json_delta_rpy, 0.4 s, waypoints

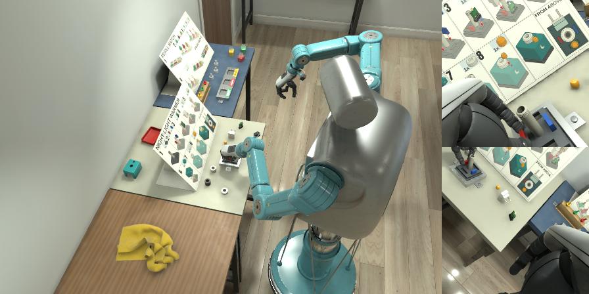R 370 -364 201, -33 -10 -94, 89 31 -34, 17, tips 15 24 124, 15 69 126, 6 44 74. L 497 -22 46, 12 -17 -98, -96 -28 -7, 3, tips 15 -34 124, 15 -60 126, 7 -44 64. Base. Camera -59 880 1419, 35 -53 -77, -87 -50 -6

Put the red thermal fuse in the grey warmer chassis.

{"right": {"position": {"x": 0.0, "y": 0.1, "z": 0.1}, "thumb": {"thumb_x": -0.1, "thumb_y": 0.1, "thumb_z": 0.0}, "index": {"index_x": 0.1, "index_y": 0.1, "index_z": 0.0}, "middle": {"middle_x": -0.1, "middle_y": 0.1, "middle_z": 0.0}}, "left": {"position": {"x": 0.0, "y": 0.2, "z": -2.4}, "rotation": {"roll": 0.3, "pitch": 0.0, "yaw": 0.0}, "grip": 0.00, "thumb": {"thumb_x": 0.2, "thumb_y": -8.1, "thumb_z": -1.8}, "index": {"index_x": 1.0, "index_y": 7.8, "index_z": -2.2}, "middle": {"middle_x": -0.1, "middle_y": 0.0, "middle_z": -0.2}}}
